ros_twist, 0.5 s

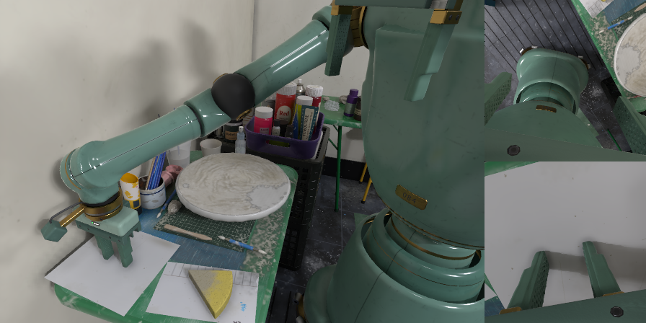R 669 -244 613, 0 0 -100, 64 -77 0, 38. L 347 -13 994, 0 0 -100, 0 -100 0, 110. Camera 648 215 1067, -43 -75 -50, -88 48 3

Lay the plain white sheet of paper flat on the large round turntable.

right_twist: {linear: {x: 0.002, y: 0.000, z: 0.006}, angular: {x: -0.01, y: -0.01, z: 0.00}}
right_gripper: {position: 0.000}
left_twist: {linear: {x: 0.001, y: 0.001, z: 0.000}, angular: {x: 0.00, y: 0.00, z: 0.00}}
left_gripper: {position: 0.110}
